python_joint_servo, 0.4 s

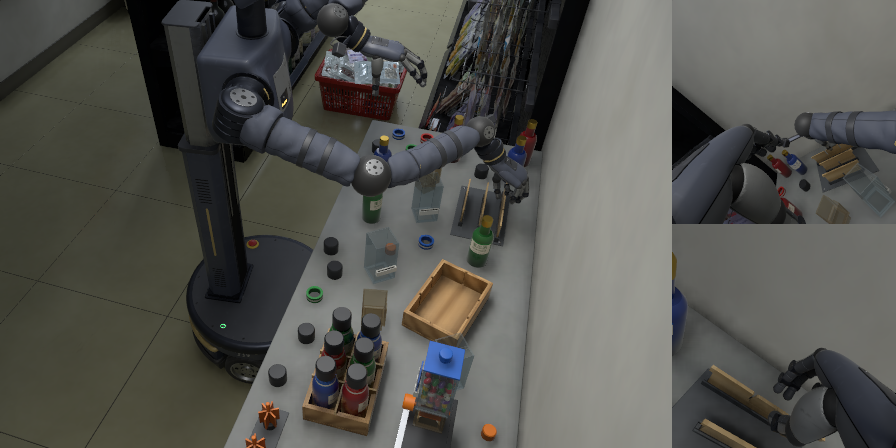R joints 72 11 -68 57 37 -71 52, 734 -81 883, 0 0 -100, 99 -13 0, 20, tips 15 29 124, 24 64 126, 6 64 126, -10 40 66, -21 39 60. L joints 128 9 -88 119 74 -100 109, 420 -49 1160, 34 1 -94, -94 -3 -34, 96, tips 15 12 123, 21 -106 124, 4 -106 125, -13 -107 122, -28 -104 102. Torso joints 650. Base. Camera 456 -1318 1927, -10 71 -70, 99 16 2
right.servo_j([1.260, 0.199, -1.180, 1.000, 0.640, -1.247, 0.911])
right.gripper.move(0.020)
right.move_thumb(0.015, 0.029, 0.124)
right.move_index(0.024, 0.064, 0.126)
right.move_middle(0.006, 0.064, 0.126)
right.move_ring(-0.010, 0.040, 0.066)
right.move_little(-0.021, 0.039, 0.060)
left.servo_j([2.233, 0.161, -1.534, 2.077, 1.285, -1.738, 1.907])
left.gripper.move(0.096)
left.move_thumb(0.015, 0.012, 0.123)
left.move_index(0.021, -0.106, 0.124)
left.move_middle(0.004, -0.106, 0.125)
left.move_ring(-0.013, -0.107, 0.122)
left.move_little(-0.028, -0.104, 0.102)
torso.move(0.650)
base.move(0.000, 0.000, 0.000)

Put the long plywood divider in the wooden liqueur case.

right.servo_j([1.230, 0.196, -1.196, 0.982, 0.624, -1.205, 0.923])
right.gripper.move(0.003)
right.move_thumb(0.015, 0.036, 0.124)
right.move_index(0.024, 0.054, 0.126)
right.move_middle(0.006, 0.056, 0.126)
